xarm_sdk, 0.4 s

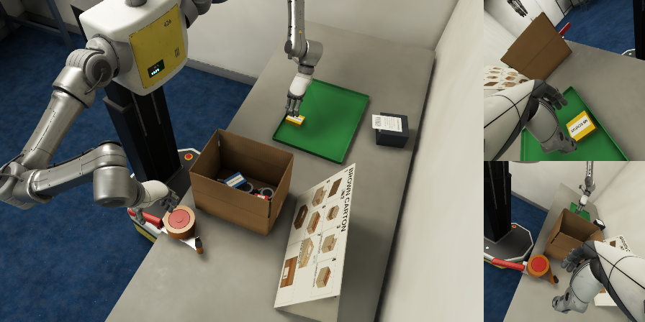R 462 -423 1083, -2 -17 -98, 11 98 -17, 60, tips 12 13 134, 25 89 135, 6 89 136, -11 89 131. L 478 343 876, 9 8 -99, -11 99 7, 69, tips 12 -9 134, 25 -94 136, 7 -94 136, -11 -94 131. Base. Camera 964 -682 1992, -36 48 -80, 81 59 -1
right.set_servo_cartesian([461.6, -422.7, 1082.7, -170.0, -0.1, 173.7])
right.set_gripper_position(491)
right.move_thumb(12.4, 13.0, 133.9)
right.move_index(24.6, 89.0, 135.2)
right.move_middle(6.4, 89.2, 135.7)
right.move_ring(-11.1, 89.2, 131.5)
left.set_servo_cartesian([477.8, 342.8, 875.9, 175.9, 5.6, -174.0])
left.set_gripper_position(565)
left.move_thumb(11.7, -8.6, 134.0)
left.move_index(25.4, -93.7, 135.7)
left.move_middle(6.8, -93.7, 135.6)
left.move_ring(-11.3, -93.8, 131.4)
base.move(0.0, 0.0, 0.0)

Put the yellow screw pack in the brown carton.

right.set_servo_cartesian([461.5, -422.6, 1082.8, -170.0, -0.1, 173.7])
right.move_thumb(12.9, 13.0, 133.9)
right.move_index(24.5, 88.9, 135.2)
right.move_middle(6.4, 89.6, 135.8)
right.move_ring(-11.1, 89.0, 131.5)
left.set_servo_cartesian([478.9, 342.7, 830.4, 175.8, 5.6, -173.0])
left.set_gripper_position(568)
left.move_thumb(11.8, -8.3, 134.0)
left.move_index(25.3, -93.8, 135.7)
left.move_middle(6.8, -93.9, 135.6)
left.move_ring(-11.3, -94.0, 131.4)
base.move(-0.1, 0.1, 0.0)
